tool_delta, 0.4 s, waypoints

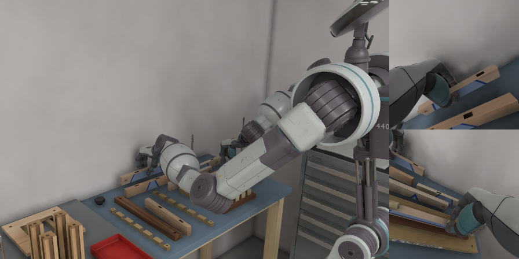R 181 810 1804, -7 99 10, -52 -12 84, 4, tips 28 34 155, 29 64 149, 9 53 88. L -207 828 1750, -19 96 19, 68 27 -68, 13, tips 21 -42 152, 29 -74 154, 6 -76 154. Base. Camera 894, 1 33 94, 100 -3 0

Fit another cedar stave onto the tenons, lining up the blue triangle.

R499498493500500500497t500500500i500494498m500500500 L509497406497500500487t503475491i500518494m500509497 B500500500
